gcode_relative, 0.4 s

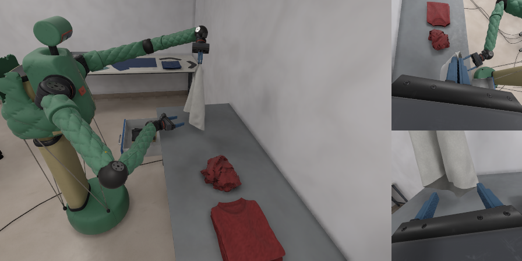R 747 -118 1049, 92 38 -8, 38 -93 -1, 86. L 894 -32 1433, -16 -70 -69, -98 22 0, 2. Base. Camera 569 -1282 1814, 21 79 -58, 98 -21 5

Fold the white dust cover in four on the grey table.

T1 G91 G1 X-1.2 Y8.1 Z-0.2 A0.1 B0.1 C-2.8 S88.8
T2 G91 G1 X0.0 Y0.0 Z0.0 A0.0 B0.0 C0.0 S0.0
